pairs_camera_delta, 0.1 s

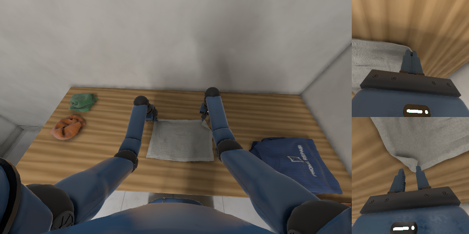R 197 13 920, 3 59 80, -95 -22 20, 31. L -141 14 952, 19 41 89, 3 -91 41, 4. Base. Head 3 54. Camera 1630, 0 -58 -81

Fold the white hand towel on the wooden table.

R: position x=-5 y=+1 z=+6 rotation rx=+0.0 ry=+5.3 rz=+6.6 | L: position x=+0 y=+0 z=+0 rotation rx=-0.1 ry=+0.0 rz=+0.0 grip=-2 | head pan=-0.1 tilt=+0.0
